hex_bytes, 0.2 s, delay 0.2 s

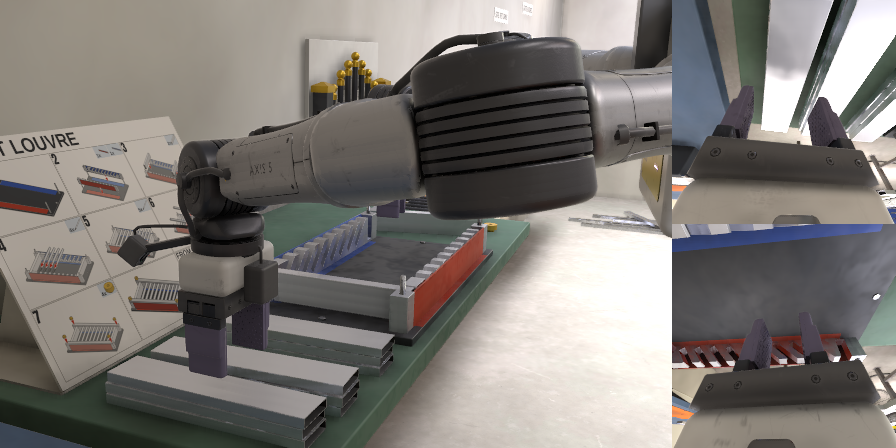R 99 258 1246, 0 100 0, 30 0 95, 35. L -102 288 689, 0 100 0, 42 0 91, 66. Base. Camera 365, 0 23 97, 100 -2 0

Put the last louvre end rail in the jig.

7CEA5E8017FA7F57D39FB8008008008008008004C4800800800
